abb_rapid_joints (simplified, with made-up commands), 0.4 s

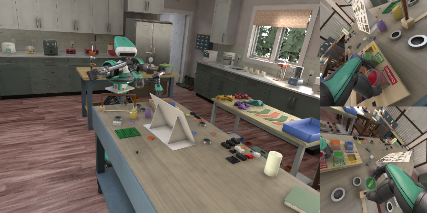R joints 92 77 -65 125 76 -85 47, 439 -269 225, 0 0 -100, 100 0 0, 43, tips 15 17 124, 24 77 125, 7 74 125, -10 43 56, -22 42 51. L joints 87 34 -88 108 61 -61 41, 481 -18 70, 2 1 -100, -78 62 -1, 50, tips 15 -12 125, 24 -78 126, 6 -78 126, -10 -43 56, -22 -41 51. Torso joints 327. Base. Camera 1651 -1833 770, -49 80 -34, 83 55 8
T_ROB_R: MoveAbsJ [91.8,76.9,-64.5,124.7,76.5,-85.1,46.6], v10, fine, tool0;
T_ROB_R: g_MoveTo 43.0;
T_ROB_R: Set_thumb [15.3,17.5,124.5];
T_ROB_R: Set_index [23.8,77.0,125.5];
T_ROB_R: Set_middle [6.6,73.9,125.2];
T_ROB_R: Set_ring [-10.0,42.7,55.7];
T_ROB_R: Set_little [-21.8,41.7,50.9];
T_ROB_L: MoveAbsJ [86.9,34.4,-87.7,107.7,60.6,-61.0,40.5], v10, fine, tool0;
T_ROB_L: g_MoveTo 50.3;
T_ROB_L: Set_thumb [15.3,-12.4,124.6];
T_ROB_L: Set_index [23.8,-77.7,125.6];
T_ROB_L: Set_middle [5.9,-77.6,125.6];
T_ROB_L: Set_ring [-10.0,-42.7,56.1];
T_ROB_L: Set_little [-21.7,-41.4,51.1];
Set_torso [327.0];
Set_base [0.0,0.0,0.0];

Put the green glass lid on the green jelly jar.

T_ROB_R: g_MoveTo 28.0;
T_ROB_R: Set_thumb [17.1,34.6,121.5];
T_ROB_R: Set_index [21.9,66.2,123.7];
T_ROB_R: Set_middle [6.6,67.8,123.8];
T_ROB_R: Set_ring [-9.7,43.1,55.8];
T_ROB_R: Set_little [-21.3,41.0,51.1];
T_ROB_L: MoveAbsJ [86.9,34.3,-87.6,107.8,60.3,-61.4,41.4], v10, fine, tool0;
T_ROB_L: g_MoveTo 52.5;
T_ROB_L: Set_thumb [15.0,-11.4,124.5];
T_ROB_L: Set_index [23.8,-78.8,125.7];
T_ROB_L: Set_middle [5.9,-78.8,125.7];
T_ROB_L: Set_ring [-10.1,-43.0,55.8];
T_ROB_L: Set_little [-21.3,-41.4,51.1];
Set_base [-0.1,-0.1,0.0];
